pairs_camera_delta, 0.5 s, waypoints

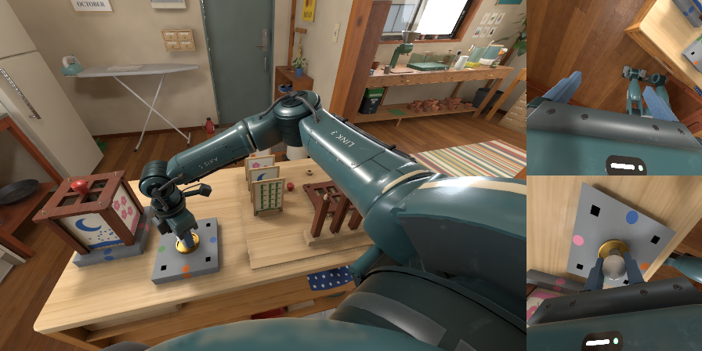R -210 168 526, 0 77 64, 75 43 -51, 34. L -500 169 88, 0 77 64, 82 -37 44, 110. Base. Head -35 40. Camera 528, 0 -77 -64

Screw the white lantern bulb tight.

R: position x=+0 y=+0 z=+0 rotation rx=+0.0 ry=+14.3 rz=+11.9 grip=-4 | L: position x=+0 y=+0 z=+0 | base forward=+0 left=+0 turn_left=+0.0
